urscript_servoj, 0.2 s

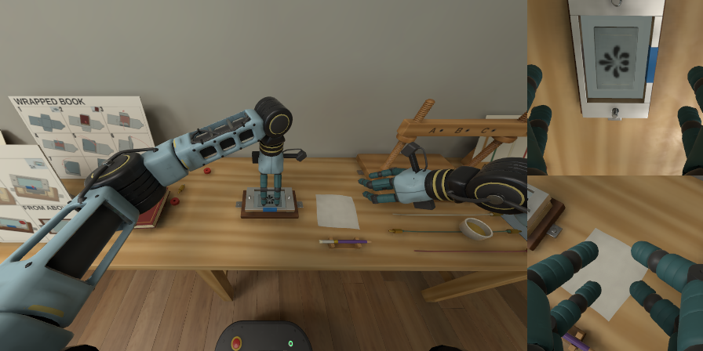R joints 93 103 -89 137 -92 48 -84, 442 -288 980, 62 35 -71, 50 -87 1, 24, tips 19 -20 131, 19 20 131, -19 20 131, -19 -20 131. L joints 82 8 -74 77 79 -102 67, 488 -20 932, 1 0 -100, -100 0 -1, 110, tips 19 63 131, 19 -63 132, -19 -63 132, -19 63 131. Torso joints 635. Base. Head 0 46. Camera 134 -2 1337, 69 0 -72, 0 -100 0
servoj([1.6150, 1.7980, -1.5565, 2.3902, -1.6136, 0.8342, -1.4729]) # right
rq_move(201) # right
set_thumb([0.019, -0.020, 0.131]) # right
set_index([0.019, 0.020, 0.131]) # right
set_middle([-0.019, 0.020, 0.131]) # right
set_ring([-0.019, -0.020, 0.131]) # right
servoj([1.4352, 0.1323, -1.2981, 1.3465, 1.3708, -1.7851, 1.1735]) # left
rq_move(5) # left
set_thumb([0.019, 0.063, 0.131]) # left
set_index([0.019, -0.063, 0.132]) # left
set_middle([-0.019, -0.063, 0.132]) # left
set_ring([-0.019, 0.063, 0.131]) # left
set_torso([0.635])
set_base([0.000, 0.000, 0.0000])
set_head([0.0009, 0.8013])

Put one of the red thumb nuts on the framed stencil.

servoj([1.6150, 1.7976, -1.5562, 2.3907, -1.6145, 0.8346, -1.4716]) # right
servoj([1.4340, 0.1751, -1.2885, 1.3850, 1.3778, -1.7956, 1.1682]) # left
rq_move(29) # left
set_thumb([0.019, 0.055, 0.131]) # left
set_index([0.019, -0.055, 0.132]) # left
set_middle([-0.019, -0.055, 0.132]) # left
set_ring([-0.019, 0.055, 0.131]) # left
set_base([0.000, 0.000, 0.0001])
